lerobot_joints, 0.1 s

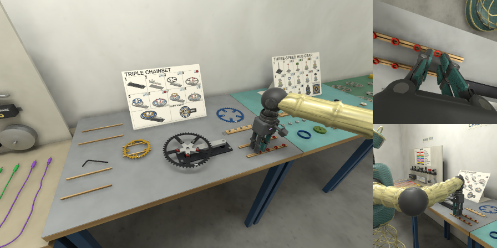R joints 102 59 81 113 -84 -89 32, 677 -282 879, 0 -1 -100, -38 92 -1, 21. Torso joints 520. Base. Camera 138 4 1384, 81 5 -59, 6 -100 0
{"j1.pos": 101.8, "j2.pos": 58.7, "j3.pos": 80.5, "j4.pos": 113.3, "j5.pos": -84.3, "j6.pos": -88.6, "j7.pos": 31.6, "grip.pos": 19, "t1.pos": 519.7, "forward.pos": 0.0, "left.pos": 0.0, "turn_left.pos": 0.0}

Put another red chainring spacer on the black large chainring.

{"j1.pos": 101.6, "j2.pos": 58.7, "j3.pos": 80.3, "j4.pos": 113.3, "j5.pos": -84.5, "j6.pos": -88.2, "j7.pos": 31.5, "grip.pos": 19, "t1.pos": 519.7, "forward.pos": 0.0, "left.pos": 0.0, "turn_left.pos": 0.0}
